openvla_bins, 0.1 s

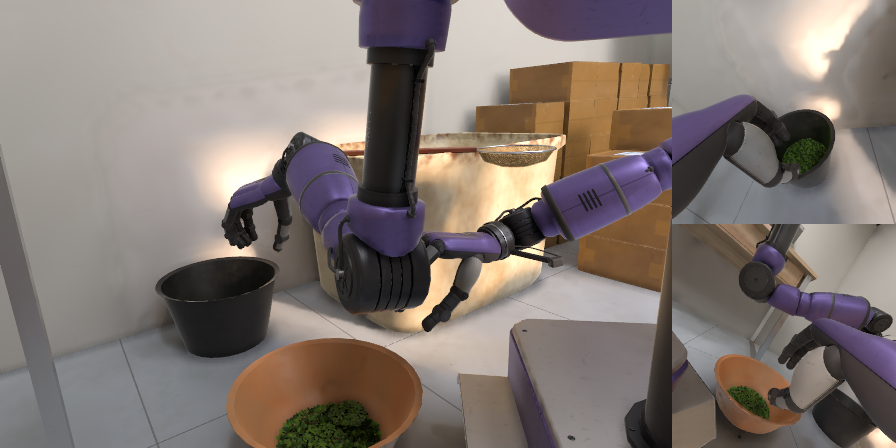R 168 183 923, -55 83 -8, -76 -54 -37, 66, tips 26 36 217, 37 128 219, 7 128 219, -22 129 213, -48 133 191. L -205 44 1243, -5 86 50, 90 26 -35, 62, tips 27 -38 218, 37 -126 219, 7 -126 219, -22 -127 213, -49 -131 191. Camera 683, -6 -97 -25

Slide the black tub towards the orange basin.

128 134 129 128 128 128 101 128 128 128 128 128 128 128 128 128 128 128 128 128 128 128 128 134 130 128 128 128 93 128 128 128 128 128 128 128 128 128 128 128 128 128 128 128
